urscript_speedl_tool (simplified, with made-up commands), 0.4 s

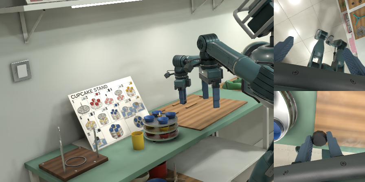R 187 543 1759, 1 100 0, 40 -1 92, 32. L 231 388 1231, 0 100 0, -12 0 99, 110. Base. Camera 689, -3 26 97, 99 10 0

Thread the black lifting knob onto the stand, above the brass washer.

right: speedl(in_tool([0.147, -0.225, -0.035, 0.00, 0.00, -0.83]), a=5)
right: rq_move(204)
left: speedl(in_tool([0.000, 0.000, 0.000, 0.00, 0.00, 0.00]), a=5)
left: rq_move(0)
set_base([0.000, 0.000, 0.000])
